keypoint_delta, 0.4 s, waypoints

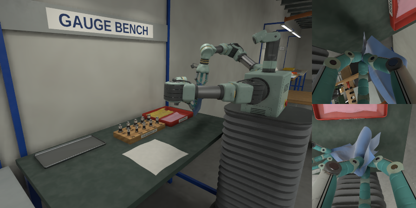R 320 214 1329, -10 99 11, 96 6 29, 5, tips 0 -9 146, 8 7 147, -9 8 147. L 252 345 1223, 43 73 52, -75 -3 66, 4, tips 0 7 146, 10 -7 147, -9 -7 147. Base. Camera 1372, 0 26 97, 100 0 0

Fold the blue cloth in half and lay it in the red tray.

R490489490503500497490499502t500506497i501498499m501496500 L499524498521472516514471521t500496497i499502499m501502500
